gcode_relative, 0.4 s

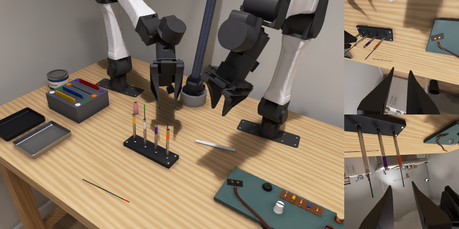R 288 33 155, 79 46 -40, -50 87 2, 40. L 316 191 212, 32 -29 -90, 31 93 -19, 30. Camera 895 337 596, -74 -35 -57, -45 89 4

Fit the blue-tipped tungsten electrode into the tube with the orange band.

T1 G91 G1 X-30.3 Y-14.9 Z14.9 A0.3 B-0.2 C0.7 S39.9
